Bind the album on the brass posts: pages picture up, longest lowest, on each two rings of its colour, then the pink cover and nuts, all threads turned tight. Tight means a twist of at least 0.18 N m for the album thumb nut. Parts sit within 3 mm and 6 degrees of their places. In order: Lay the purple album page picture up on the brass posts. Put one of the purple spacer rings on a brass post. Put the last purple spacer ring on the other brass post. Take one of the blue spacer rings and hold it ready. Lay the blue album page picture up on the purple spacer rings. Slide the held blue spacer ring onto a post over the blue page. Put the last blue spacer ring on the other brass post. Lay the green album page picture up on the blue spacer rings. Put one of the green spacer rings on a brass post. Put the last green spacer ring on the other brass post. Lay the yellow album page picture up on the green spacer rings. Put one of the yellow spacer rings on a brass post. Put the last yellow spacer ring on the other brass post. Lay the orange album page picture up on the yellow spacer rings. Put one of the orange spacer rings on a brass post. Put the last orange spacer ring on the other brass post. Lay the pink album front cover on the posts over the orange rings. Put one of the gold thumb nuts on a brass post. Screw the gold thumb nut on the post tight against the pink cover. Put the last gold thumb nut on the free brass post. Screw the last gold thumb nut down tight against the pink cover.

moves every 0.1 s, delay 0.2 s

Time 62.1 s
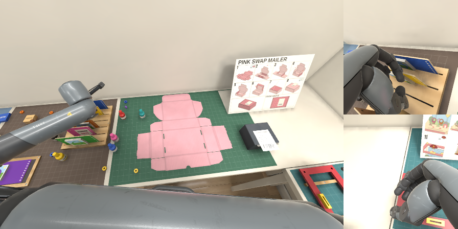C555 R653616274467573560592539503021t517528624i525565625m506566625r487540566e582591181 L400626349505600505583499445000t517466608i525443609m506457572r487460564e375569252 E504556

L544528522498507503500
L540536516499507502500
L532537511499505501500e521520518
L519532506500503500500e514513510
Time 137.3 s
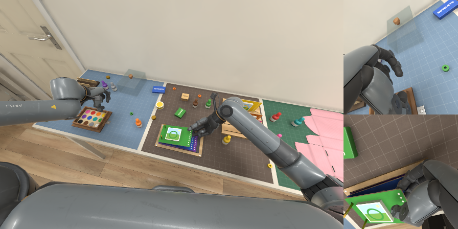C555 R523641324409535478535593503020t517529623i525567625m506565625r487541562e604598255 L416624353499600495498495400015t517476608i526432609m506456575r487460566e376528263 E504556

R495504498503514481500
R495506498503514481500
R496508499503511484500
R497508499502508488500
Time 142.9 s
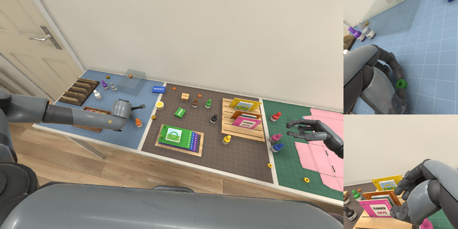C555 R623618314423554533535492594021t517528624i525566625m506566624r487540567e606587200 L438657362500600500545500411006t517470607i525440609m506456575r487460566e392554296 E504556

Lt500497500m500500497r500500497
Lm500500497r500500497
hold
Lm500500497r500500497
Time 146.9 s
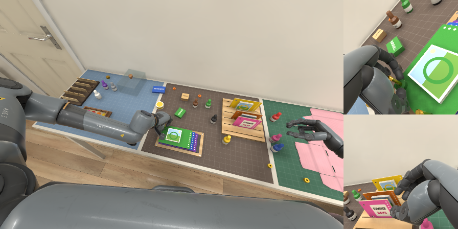C555 R623618314423554533535492594021t517528624i525566625m506566624r487540567e606587200 L490649335501600501445501417005t517470607i525441609m506456566r487458558e398556302 E504556

Lt500503500i500497499
Lt500505500i501493499m500500501r500500501
Li500494500m500500505r500501504
Lt500502500m500500506r500501505
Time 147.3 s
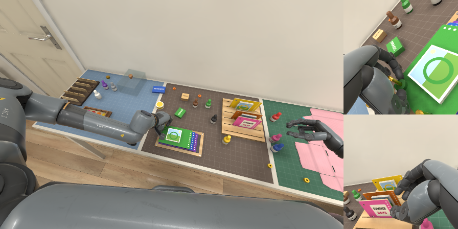C555 R623618314423554533535492594021t517528624i525566625m506566624r487540567e606587200 L490649335501600501445501417009t517473607i525438609m506456566r487459559e398556302 E504556

Lt500499500m500500506r500501505
Lt500499500m500500504r500500504
Lm500500503
hold
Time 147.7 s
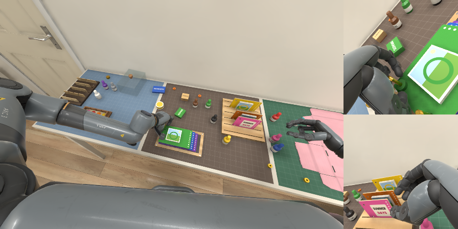C555 R623618314423554533535492594021t517528624i525566625m506566624r487540567e606587200 L490649335501600501445501417015t517476607i526432609m506456572r487460564e398556302 E504556

hold
L500487500
L499473500
L495461500500498500500
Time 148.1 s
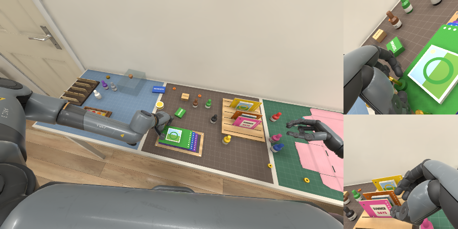C555 R623618314423554533535492594021t517528624i525566625m506566624r487540567e606587200 L490649335501600501445501417015t517476607i526432609m506456575r487460566e398556302 E504556

Re500500500 L486458501500494501500e487468490
L466469503500486501500e478472479
L447483506500479500500e472480467
L438490506500475500500e471486461
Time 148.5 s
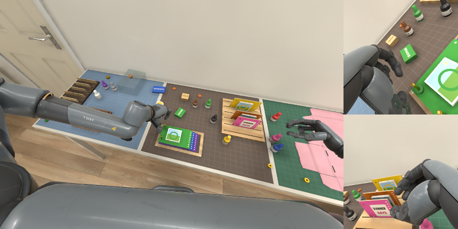C555 R623618314423554533535492594021t517528624i525566625m506566624r487540567e606587200 L486632336501600502450502413015t517476607i526432609m506456575r487460566e394546299 E504556

L437491506500475500500e476485461
L437492506499475500500e480484461
L438492507499475500500e484485462
L438493507500474501500e488485466
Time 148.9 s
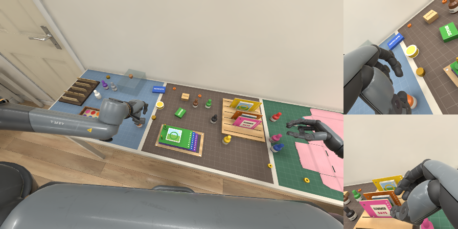C555 R624618314423554533535492594021t517528624i525566625m506566624r487540567e607587200 L459628338501600502484502401015t517476607i526432609m506456575r487460566e383538283 E504556

L437494506500474501500
L437496505500474500500
L437497505500474500500
L437498506499474501500
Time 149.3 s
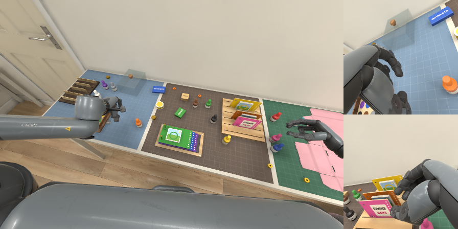C555 R623618314423554533535492594021t517528624i525566625m506566624r487540567e606587200 L432625341501600501523501403015t517476607i526432609m506456575r487460566e377532268 E504556

L437498506499475501500
L437499505500475501500
L436500505500474501500
L437501505500474501500
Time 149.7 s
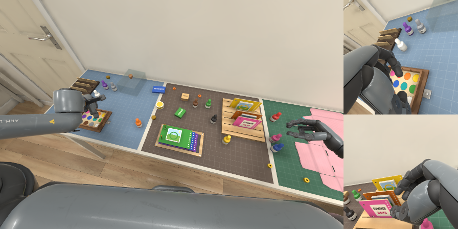C555 R623618314423554533535492594021t517528624i525566625m506566624r487540567e606587200 L408624343501600501554500416015t517476607i526432609m506456575r487460566e376528259 E504556

L438503505500474500500
L437504504499474501500
L436505504499474501500
L437506504500474501500
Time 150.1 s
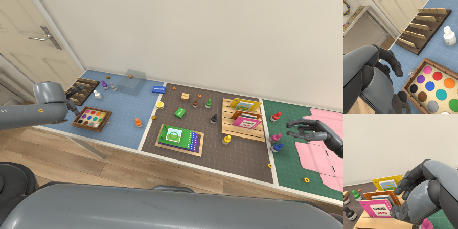C555 R623618314423554533535492594021t517528624i525566625m506566624r487540567e606587200 L377625345501600501585500447015t517476607i526432609m506456575r487460566e375527257 E504556

L437507503500474501500e503506521
L437508503500473501500
L437508505500473501500
L439513503499474501500
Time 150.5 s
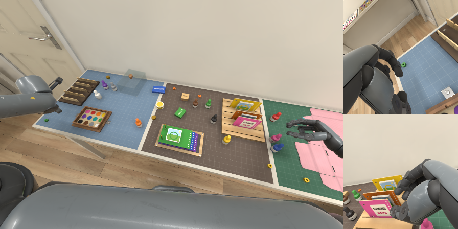C555 R623618314423554533535492594021t517528624i525566625m506566624r487540567e606587200 L350627346501600500599500483015t517476607i526432609m506456575r487460566e376530263 E504556

L442517503500476501500
L456529502500482501500
L472538502500488501500
L486538502500494501500
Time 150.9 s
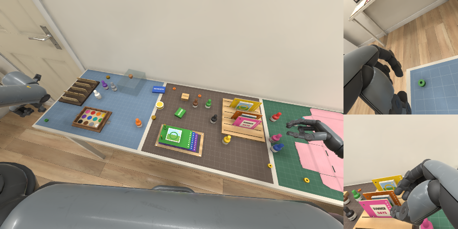C555 R623618314423554533535492594021t517528624i525566625m506566624r487540567e606587200 L324634347501600500598499521015t517476607i526432609m506456575r487460566e379538277 E504556

L496531502
L500518501
L501506500
L500501499500500501500
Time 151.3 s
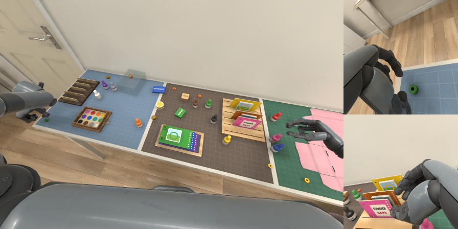C555 R623618314423554533535492594021t517528624i525566625m506566624r487540567e606587200 L319648348501600500596499529015t517476607i526432609m506456575r487460566e385553287 E504556

hold
L500502500
L500508501e505505506
L500514501
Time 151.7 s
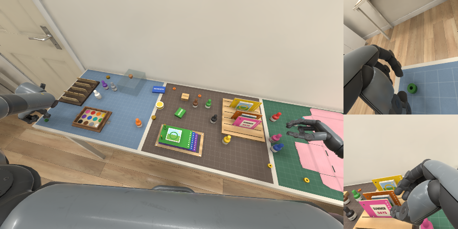C555 R623618314423554533535492594021t517528624i525566625m506566624r487540567e606587200 L319649348500600500596500529015t517476607i526432609m506456575r487460566e386555288 E504556

L500517501
L500517500
L500514500
L500510500
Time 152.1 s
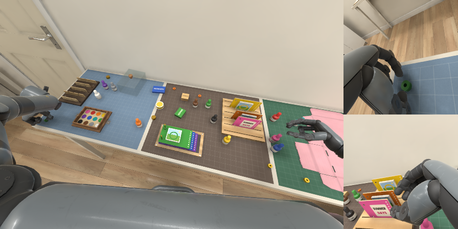C555 R623618314423554533535492594021t517528624i525566625m506566624r487540567e606587200 L319654348500600500596500529015t517476607i526432609m506456575r487460566e388559290 E504556

hold
Li500499501
hold
Lt501498501i500502501
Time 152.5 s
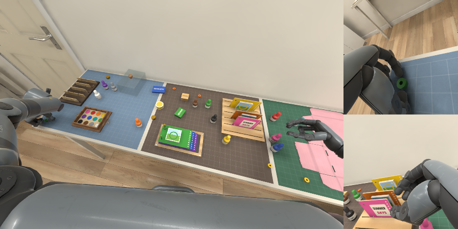C555 R623618314423554533535492594021t517528624i525566625m506566624r487540567e606587200 L318657348500600501596500529014t517475607i526433608m506456575r487460566e390564292 E504556

Lt501496501i500504501
hold
Lt500496500i499505500
Li500505500
Li500505500
Lt500498500i500504500
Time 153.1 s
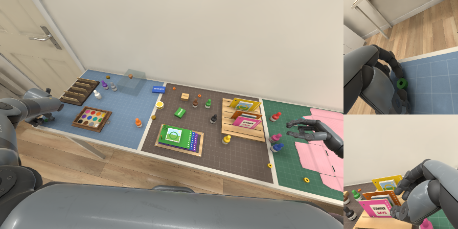C555 R623618314423554533535492594021t517528624i525566625m506566624r487540567e606587200 L318657348500600501596500529009t517472607i525436609m506456575r487460566e390564292 E504556

Lt500501500i500500501
Lt500499499i500501499m500500499r500500499
Lt501498500i500502499m500500497r500500497
Lt501497500i500503499
